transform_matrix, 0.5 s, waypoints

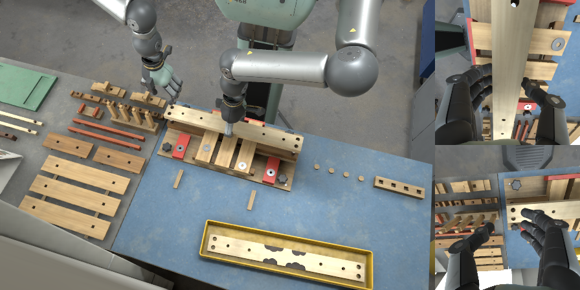R 358 -246 184, -1 1 -100, 0 100 1, 47, tips 0 -33 144, 23 32 147, 0 32 146, -23 32 147. L 371 -11 106, 1 0 -100, 100 -1 1, 46, tips 0 32 145, 23 -32 147, 0 -32 146, -23 -32 146. Base. Camera 898 126 1064, -42 -15 -90, -29 96 -3
right matrix: -1.000 0.003 -0.010 0.358 0.003 1.000 0.007 -0.246 0.011 0.007 -1.000 0.184; gripper: 0.047; thumb: 0.000 -0.033 0.144; index: 0.023 0.032 0.147; middle: 0.000 0.032 0.146; ring: -0.023 0.032 0.147
left matrix: 0.005 1.000 0.007 0.371 1.000 -0.005 -0.001 -0.011 -0.001 0.007 -1.000 0.106; gripper: 0.046; thumb: 0.000 0.032 0.145; index: 0.023 -0.032 0.147; middle: 0.000 -0.032 0.146; ring: -0.023 -0.032 0.146
base: 0.000 0.000 0.000

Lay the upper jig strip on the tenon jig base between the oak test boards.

right matrix: -1.000 0.003 -0.011 0.358 0.003 1.000 0.007 -0.247 0.011 0.007 -1.000 0.184; thumb: 0.000 -0.033 0.145; middle: 0.000 0.031 0.146
left matrix: 0.006 1.000 0.006 0.371 1.000 -0.006 0.000 -0.011 0.000 0.006 -1.000 0.094; gripper: 0.032; thumb: 0.000 0.005 0.136; index: 0.023 -0.017 0.143; middle: 0.000 -0.018 0.143; ring: -0.023 -0.017 0.143
